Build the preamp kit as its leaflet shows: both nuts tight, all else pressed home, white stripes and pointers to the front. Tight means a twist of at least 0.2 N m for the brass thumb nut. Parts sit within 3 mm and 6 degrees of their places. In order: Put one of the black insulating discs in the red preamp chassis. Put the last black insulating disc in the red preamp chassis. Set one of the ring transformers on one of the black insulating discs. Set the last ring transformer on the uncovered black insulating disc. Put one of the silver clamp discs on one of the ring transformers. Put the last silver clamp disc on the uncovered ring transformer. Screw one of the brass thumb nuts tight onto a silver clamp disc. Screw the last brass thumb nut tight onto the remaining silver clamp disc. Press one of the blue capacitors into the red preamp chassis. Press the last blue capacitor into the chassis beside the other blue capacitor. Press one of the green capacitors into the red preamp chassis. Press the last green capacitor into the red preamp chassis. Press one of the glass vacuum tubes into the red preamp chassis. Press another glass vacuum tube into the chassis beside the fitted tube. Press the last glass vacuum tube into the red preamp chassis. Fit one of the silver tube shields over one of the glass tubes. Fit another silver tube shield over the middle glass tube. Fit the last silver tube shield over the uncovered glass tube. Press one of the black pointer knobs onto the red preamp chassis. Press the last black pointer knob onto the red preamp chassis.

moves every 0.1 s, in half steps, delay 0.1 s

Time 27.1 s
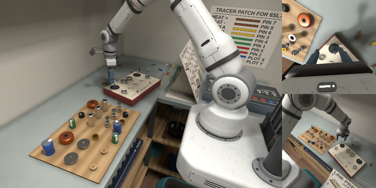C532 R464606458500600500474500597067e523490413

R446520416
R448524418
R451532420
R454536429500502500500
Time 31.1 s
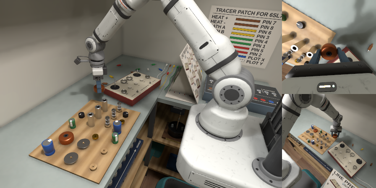C532 R454610443500600500475500597055e516492406

R557470583
R555474585
R555480585
R558484585
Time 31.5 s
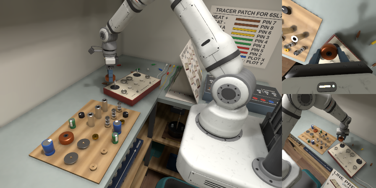C532 R466604461500600500476500597055e524490413

R558486585
R557488586
R557492586
R557494586500502500500
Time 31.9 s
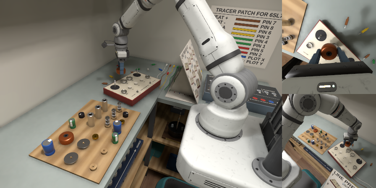C532 R479601480500600500476500597055e531491422

R557498586
R558500588
R558506585
R554510581
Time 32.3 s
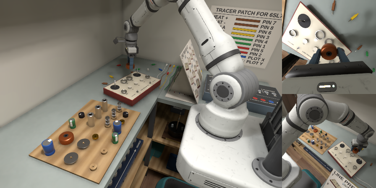C532 R492601499500600499477501597055e536495432

R540516560
R527516538
R512510516
R503502506
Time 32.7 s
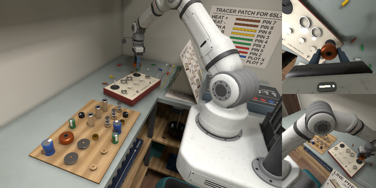C532 R501604512500600499477501597055e540502440

hold
hold
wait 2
R500496497
hold
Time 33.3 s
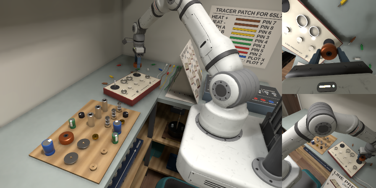C532 R501605513500600500477500597055e540502441

hold
hold
R500506500
R503514500
R503516500
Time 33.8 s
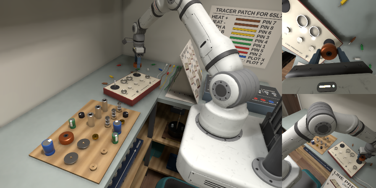C532 R501605513500600500477500597055e540502441

R500510500
R500504500
hold
hold
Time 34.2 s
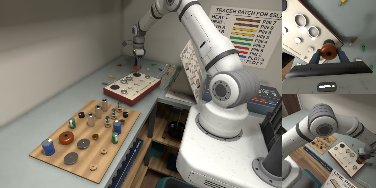C532 R501608513500600500477500597055e539503441

hold
R499514499
R499532499
R501542499
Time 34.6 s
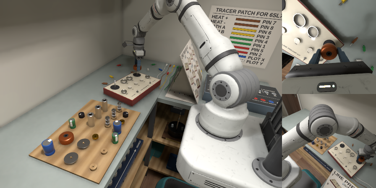C532 R501611513500600500477500597055e539504442

R501538499
R501542499
R501548499
R500520500
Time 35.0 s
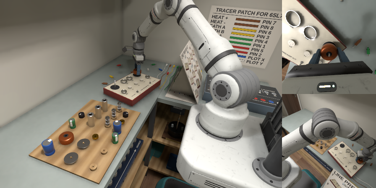C532 R502619513500600500477500597055e538508444

hold
R500498500
hold
R500500500500500500511
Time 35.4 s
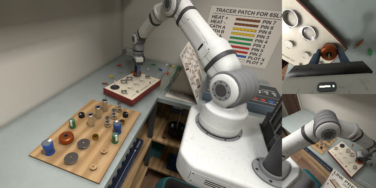C532 R502620513500600500477500597055e538509445

R500500500
hold
hold
hold
hold
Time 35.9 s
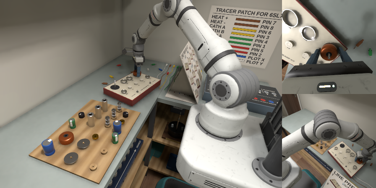C532 R502620513500600500477500597066e537509445

R500486500
R500468500
R500452500
R500446497
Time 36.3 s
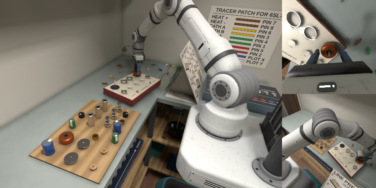C532 R502615513500600500477500597066e538508444

R495454490
R490466478
R478478450
R466484424
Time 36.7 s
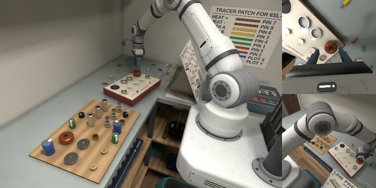C532 R500607509500600500477500597066e539502440

R459488409
R457492405
R455496403
R454496402
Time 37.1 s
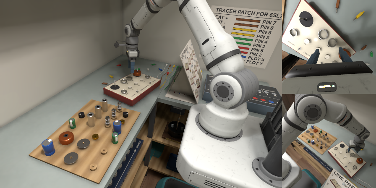C532 R491604489500600500477500597066e536493429

R455498400
R457498402
R455500403
R454500402
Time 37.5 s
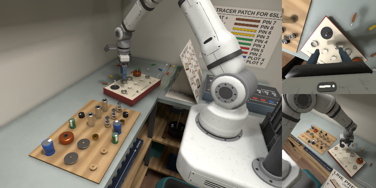C532 R481604468500600500477500597066e531487418

R454502402
R455502403500498500500
R455504403
R455504403
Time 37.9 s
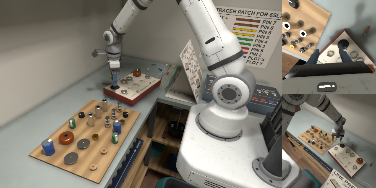C532 R470605447500600500476500597066e527484407

R455504403
R457506402
R455506403
R455508403
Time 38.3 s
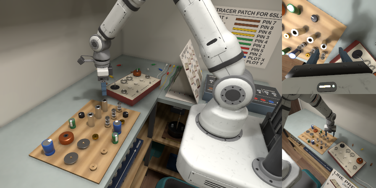C532 R460606425500600500476500597066e522483397

R455508403
R455510403
R454512405
R455514403
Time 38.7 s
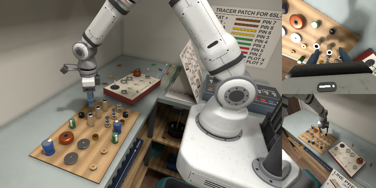C532 R450608404500600500476500597066e516485387

R455514403499498501500
R457518404
R456522406
R459528411
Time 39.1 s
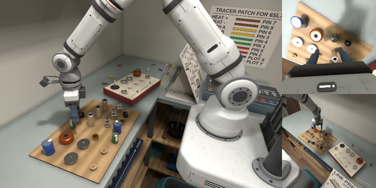C532 R440612383500600500475500597066e509489377

R470532435
R483530463
R492518485
hold
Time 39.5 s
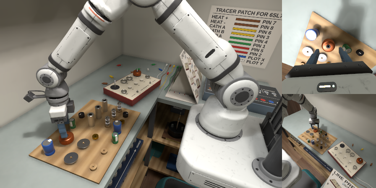C532 R434618371500600500475500597066e503496370

R501500499
hold
hold
hold
R499514499
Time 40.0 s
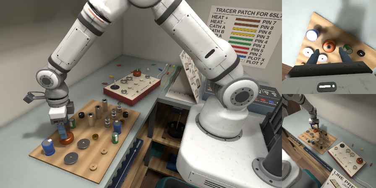C532 R434618371500600500475500597066e502496370

R497530500
R497540500
R500540500
R500532500
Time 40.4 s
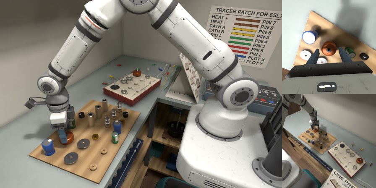C532 R434625371500600500475500597066e500499370

R500522500
R500512500
hold
hold
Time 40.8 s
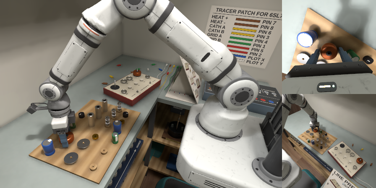C532 R434629371500600500475500597066e497503370

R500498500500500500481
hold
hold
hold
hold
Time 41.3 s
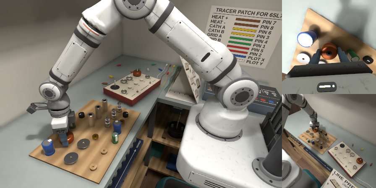C532 R434629371500600500475500597055e497503369

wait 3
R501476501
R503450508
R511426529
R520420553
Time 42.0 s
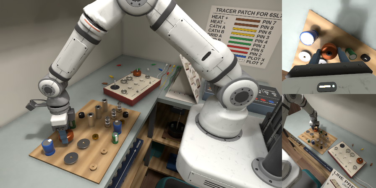C532 R434624371500600500475500597056e500499370

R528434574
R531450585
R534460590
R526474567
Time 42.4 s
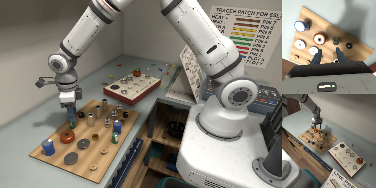C532 R440610386500600499475500597047e509490377

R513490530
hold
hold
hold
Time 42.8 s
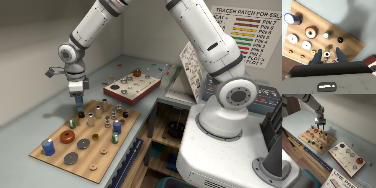C532 R443607395500600500475500597047e512487381

R495490488500500500519
R489484471
R482500446
R475524426500502500500
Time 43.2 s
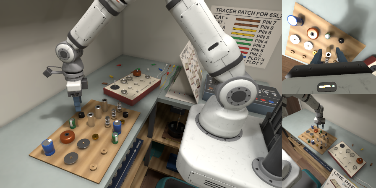C532 R442605392500600500475500597049e512487380

R471546422
R472554429
R482550451
R492538474
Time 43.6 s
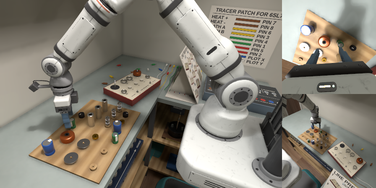C532 R436613376500600500476500597066e505493372

R498522490
hold
R500500500
hold
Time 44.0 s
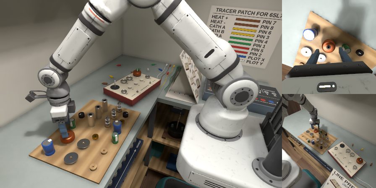C532 R435619373500600500476500597066e502496371

hold
hold
hold
R501500501
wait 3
R499514499500502500500
R497530497
R497540497
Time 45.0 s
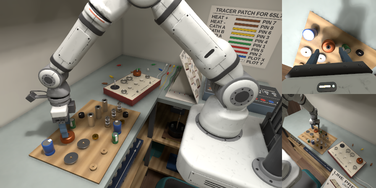C532 R435620373500600500477500597066e502497371

R500540497
R501532499
R500522500
hold
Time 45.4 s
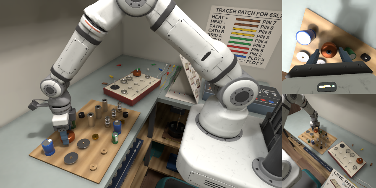C532 R434628372500600500477500597066e498501370

R500502500
R500500500501500501481
hold
hold
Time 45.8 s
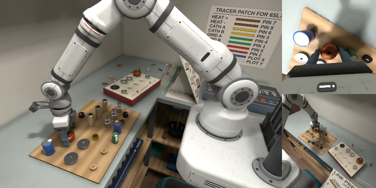C532 R434630373500600500477500597066e497502370

hold
hold
hold
hold
R500498500500500500490
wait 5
R501474501
R503448508
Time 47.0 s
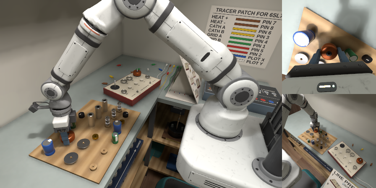C532 R434630372499600500477500597055e497502370

R511428529
R521424551
R528432571
R531444582
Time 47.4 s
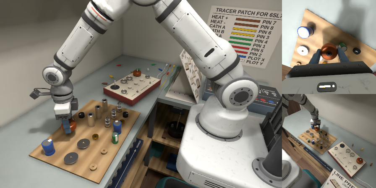C532 R436616379499600500477500597055e504494373

R533456589
R536464592501502499500
R536472594
R536476594
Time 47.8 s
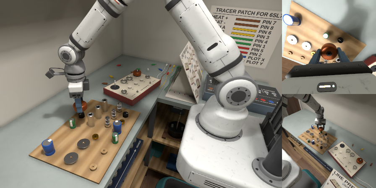C532 R444607397499600500477500597055e513487382

R537480596
R537484596500502500500
R536488597
R535488599
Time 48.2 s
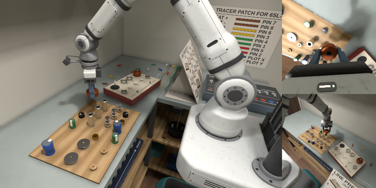C532 R452603418500600500478500598055e519484392

R536490597
R539494597
R538498599
R536502597500502500500
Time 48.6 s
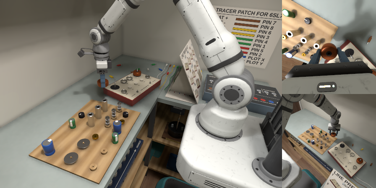C532 R460601440500600500478500598055e523484402

R536506594
R533510589
R526514569
R518516546
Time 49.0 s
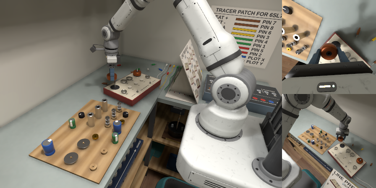C532 R468603460500600500479500598055e525488413

R508510521
hold
hold
hold
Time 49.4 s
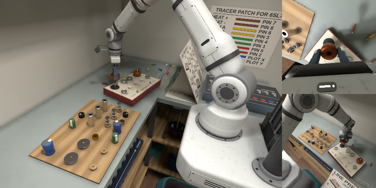C532 R471605467500600500479500598055e525490417

hold
hold
R499506499
R499514499
R499514499
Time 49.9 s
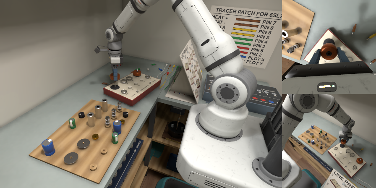C532 R470606466500600500479500598055e525491417

R500510500
R500506500
hold
hold
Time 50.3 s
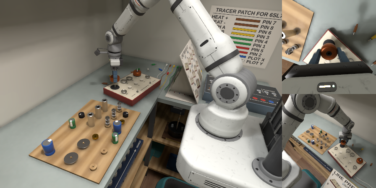C532 R470609466500600500479500598055e524492417

hold
R501512499
R501530499
R500540500
R500540500
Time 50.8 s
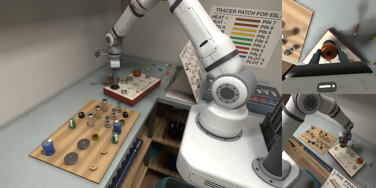C532 R470612466500600500479500598055e523494418

R503532500
R501524499
R500510500
hold
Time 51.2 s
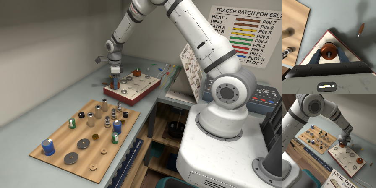C532 R470619466500600500479500598055e521497420

hold
R500506500500500500511
hold
hold
hold
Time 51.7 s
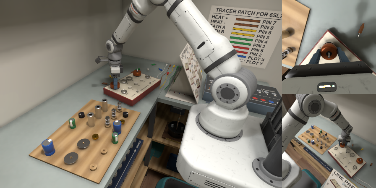C532 R470620466500600500479500598058e520497421

R501500499
hold
hold
hold
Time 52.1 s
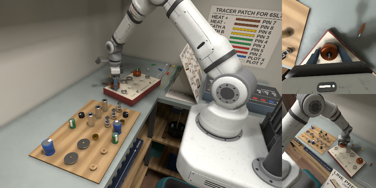C532 R470620466500600500479500598066e520498421

R500484500
R500468500
R500454500
R501448499500500500492
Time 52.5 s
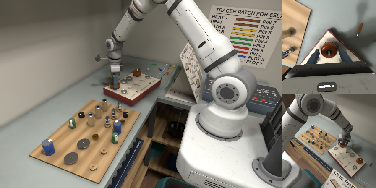C532 R470616466500600500479500598066e521496420

R498452493
R498462479
R492472449
R487480421
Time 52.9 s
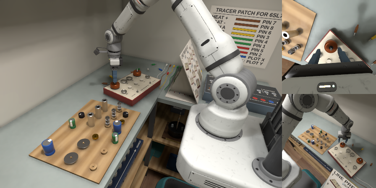C532 R470607463499600500479499598058e525491416

R484486405
R483490399499498499500
R482494398
R483496396
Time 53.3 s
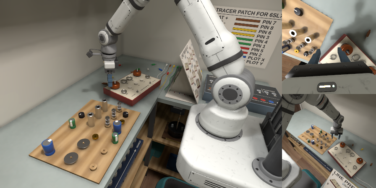C532 R466604442500600500479500598058e525484405

R483498396
R482502398
R482504398500498500500
R483506399
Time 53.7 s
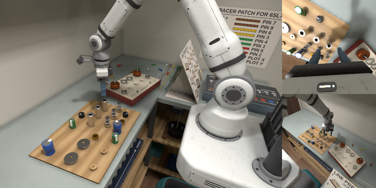C532 R462604420500600500478500598058e523481394

R485510397
R483512399
R483514399
R483518399
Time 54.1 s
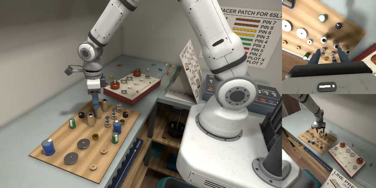C532 R458606397500600501478499597058e521480383

R484526402
R482532403
R484542410499498501500
R487550421
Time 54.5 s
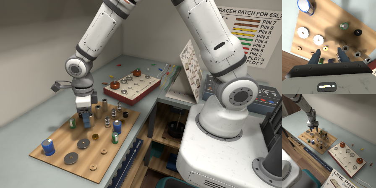C532 R454612376500600501478499597058e516483373

R492550447
R494542473
R500524492
hold
